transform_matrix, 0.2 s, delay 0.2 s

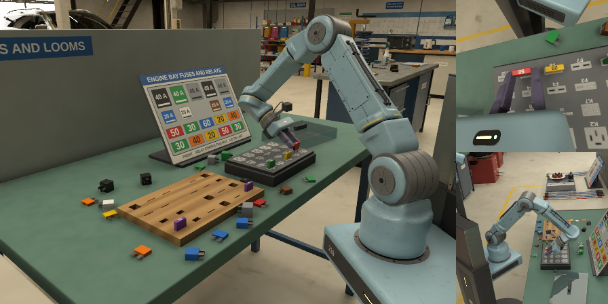R 191 -363 80, -52 59 -62, 75 66 0, 28. Base. Camera 576 676 429, -16 -93 -33, -99 17 0
matrix: -0.409 0.751 -0.519 0.191 0.468 0.661 0.587 -0.363 0.784 -0.003 -0.621 0.080; gripper: 0.028
base: 0.000 0.000 0.000

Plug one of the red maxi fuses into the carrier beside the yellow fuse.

matrix: -0.409 0.751 -0.519 0.192 0.469 0.661 0.586 -0.363 0.783 -0.004 -0.622 0.076; gripper: 0.019
